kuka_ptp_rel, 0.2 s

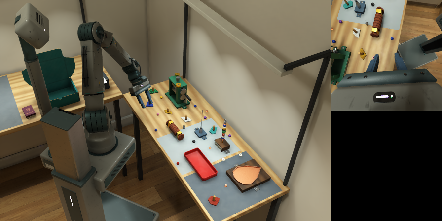R joints -36 32 -33 125 -19 43 -50, 422 -53 118, -17 -51 -84, -94 33 -1, 44. Torso joints 553. Base. Camera -909 -839 1417, 67 34 -66, 45 -89 0

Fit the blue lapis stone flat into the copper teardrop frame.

PTP_REL {A1 -2.40, A2 4.88, A3 2.08, A4 -5.47, A5 -2.01, A6 1.57, A7 0.17}
